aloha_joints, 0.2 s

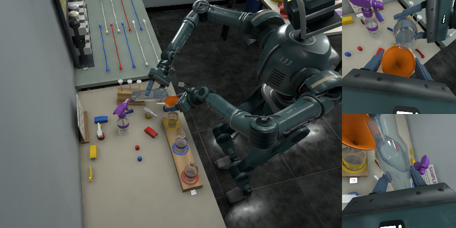R joints 89 49 -112 91 -61 11 87, 600 -143 179, 56 64 -53, 68 1 73, 55. L joints 93 20 -110 101 -133 37 -119, 520 -70 188, 51 -53 -68, -72 -69 0, 79. Torso joints 402. Base. Camera 785 681 1087, -21 -60 -78, -96 28 4
[1.625, 0.350, -1.916, 1.762, -2.330, 0.651, -2.076, 0.72, 1.550, 0.852, -1.953, 1.592, -1.070, 0.186, 1.524, 0.50, 0.402, 0.000, 0.000, 0.000]

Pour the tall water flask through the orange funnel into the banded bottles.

[1.624, 0.351, -1.916, 1.764, -2.332, 0.652, -2.075, 0.67, 1.694, 0.809, -2.143, 1.619, -1.152, 0.087, 1.631, 0.45, 0.403, 0.000, 0.000, 0.000]
